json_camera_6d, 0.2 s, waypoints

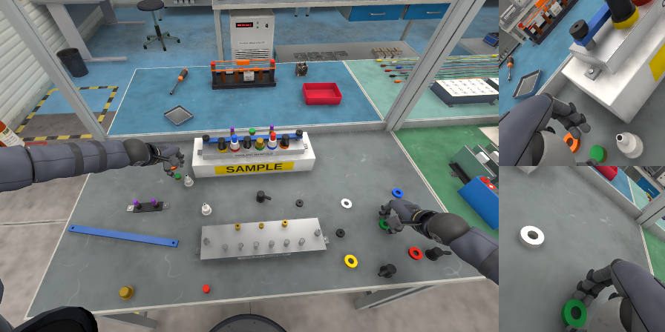R 435 180 728, 0 63 78, 9 -78 62, 30, tips 15 22 124, 24 67 126, 7 66 125, -10 40 66, -21 39 59. L -261 10 817, 0 63 78, -27 75 -60, 33, tips 15 -23 124, 23 -71 126, 6 -71 125, -10 -40 66, -21 -39 60. Base. Camera 695, 0 -63 -78
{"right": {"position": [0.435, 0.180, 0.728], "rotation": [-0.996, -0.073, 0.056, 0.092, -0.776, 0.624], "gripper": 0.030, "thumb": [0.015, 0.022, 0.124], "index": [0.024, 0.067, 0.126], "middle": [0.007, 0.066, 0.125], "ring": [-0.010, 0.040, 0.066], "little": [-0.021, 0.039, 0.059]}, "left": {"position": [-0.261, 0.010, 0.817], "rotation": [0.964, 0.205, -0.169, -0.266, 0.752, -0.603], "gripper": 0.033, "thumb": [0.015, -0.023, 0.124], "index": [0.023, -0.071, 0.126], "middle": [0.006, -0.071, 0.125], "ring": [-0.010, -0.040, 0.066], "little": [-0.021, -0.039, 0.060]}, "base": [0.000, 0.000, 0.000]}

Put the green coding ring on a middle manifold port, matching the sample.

{"right": {"position": [0.436, 0.180, 0.729], "rotation": [-0.996, -0.074, 0.056, 0.092, -0.776, 0.624], "gripper": 0.015, "thumb": [0.015, 0.026, 0.123], "index": [0.024, 0.065, 0.125], "middle": [0.006, 0.065, 0.124], "ring": [-0.010, 0.040, 0.066], "little": [-0.021, 0.039, 0.059]}, "left": {"position": [-0.260, 0.010, 0.817], "rotation": [0.964, 0.205, -0.169, -0.266, 0.752, -0.604], "gripper": 0.033, "thumb": [0.015, -0.023, 0.124], "index": [0.024, -0.072, 0.125], "middle": [0.006, -0.072, 0.125], "ring": [-0.010, -0.041, 0.066], "little": [-0.021, -0.039, 0.059]}, "base": [0.000, 0.000, 0.001]}
